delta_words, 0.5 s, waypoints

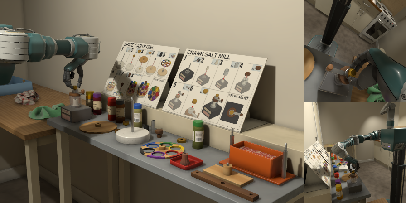R -377 400 1929, 0 100 -1, -85 0 -53, 21, tips 15 25 125, 24 61 126, 6 60 125, -10 40 66, -22 39 60. Camera 569, 0 24 97, 100 0 0

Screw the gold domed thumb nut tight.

R right 2 tipaway 0 close 17t501516497i499493498m500492497r500500495l502501496
